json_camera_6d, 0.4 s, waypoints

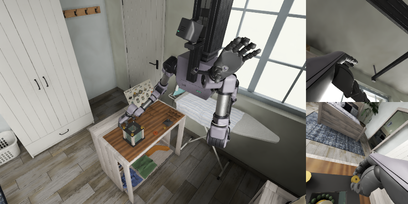R -275 239 1577, 0 79 61, -95 19 -24, 17, tips 15 29 124, 22 61 125, 5 61 126, -11 40 61, -27 37 55. L 213 -113 471, -27 36 -89, -38 81 45, 96, tips 15 12 123, 26 -105 124, 5 -106 125, -16 -106 122, -40 -102 103. Base. Camera 1322, 0 -79 -61
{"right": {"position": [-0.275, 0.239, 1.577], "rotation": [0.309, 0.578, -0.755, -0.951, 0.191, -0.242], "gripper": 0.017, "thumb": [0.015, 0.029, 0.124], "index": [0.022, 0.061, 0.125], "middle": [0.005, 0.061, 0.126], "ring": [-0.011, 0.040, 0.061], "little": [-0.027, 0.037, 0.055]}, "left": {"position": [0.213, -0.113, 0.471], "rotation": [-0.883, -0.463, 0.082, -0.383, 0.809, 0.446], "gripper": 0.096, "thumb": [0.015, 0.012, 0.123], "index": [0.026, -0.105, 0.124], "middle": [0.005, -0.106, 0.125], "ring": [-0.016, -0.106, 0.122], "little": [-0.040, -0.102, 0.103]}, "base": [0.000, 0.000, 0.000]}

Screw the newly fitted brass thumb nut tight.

{"right": {"position": [-0.277, 0.239, 1.576], "rotation": [-0.537, 0.515, -0.668, -0.844, -0.331, 0.423], "gripper": 0.002, "thumb": [0.016, 0.044, 0.120], "index": [0.021, 0.054, 0.123], "middle": [0.005, 0.051, 0.122], "ring": [-0.011, 0.041, 0.057], "little": [-0.027, 0.038, 0.052]}, "left": {"position": [0.213, -0.113, 0.471], "rotation": [-0.883, -0.463, 0.082, -0.383, 0.809, 0.446], "gripper": 0.096, "thumb": [0.015, 0.012, 0.123], "index": [0.026, -0.105, 0.124], "middle": [0.005, -0.106, 0.125], "ring": [-0.016, -0.106, 0.122], "little": [-0.040, -0.102, 0.103]}, "base": [0.000, 0.000, 0.000]}
